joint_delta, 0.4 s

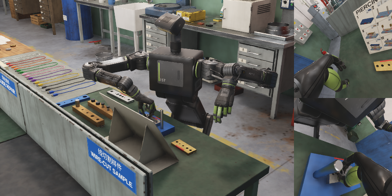R joints 86 45 -91 124 113 -58 -58, 299 -46 69, 8 12 -99, -58 81 5, 14, tips 15 30 125, 24 60 126, 7 59 125, -10 43 56, -22 42 51. L joints 94 85 -71 114 82 -79 29, 436 397 209, 0 0 -100, -100 -1 0, 33, tips 15 -23 124, 23 -70 126, 6 -70 125, -10 -40 66, -21 -39 59. Torso joints 368. Base. Camera 1825 773 939, -80 -43 -41, -46 89 -3

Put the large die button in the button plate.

R500500500500500500500507t500495500i500505500m500504500r500500500l500500500 L500500500500500500500499t500500500i500500500m500500500r500500500l500500499 B500500500
